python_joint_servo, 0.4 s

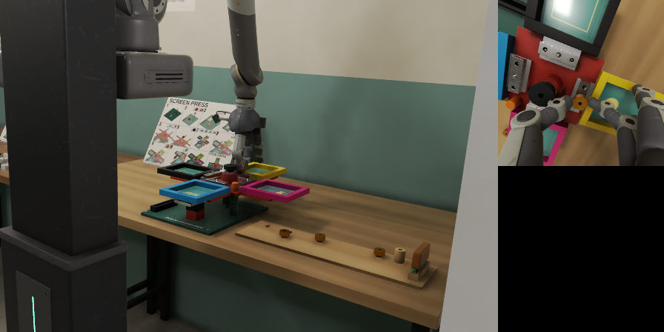R joints -7 57 6 97 -19 30 -8, 601 113 927, 0 1 -100, 93 36 0, 27, tips 0 -27 175, 30 98 176, 0 23 178, -30 106 172. Torso joints 975. Base. Camera -595 -775 1267, 79 57 -22, 59 -80 5
arm.servo_j([-0.117, 0.993, 0.109, 1.702, -0.330, 0.526, -0.147])
arm.gripper.move(0.027)
arm.move_thumb(0.000, -0.027, 0.175)
arm.move_index(0.030, 0.098, 0.176)
arm.move_middle(0.000, 0.023, 0.178)
arm.move_ring(-0.030, 0.106, 0.172)
torso.move(0.975)
base.move(0.000, 0.000, 0.000)

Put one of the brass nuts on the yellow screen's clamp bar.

arm.servo_j([-0.029, 0.977, 0.234, 1.714, -0.571, 0.579, -0.642])
arm.gripper.move(0.018)
arm.move_thumb(0.000, -0.023, 0.174)
arm.move_index(0.030, 0.120, 0.161)
arm.move_middle(0.000, 0.015, 0.175)
arm.move_ring(-0.030, 0.121, 0.160)
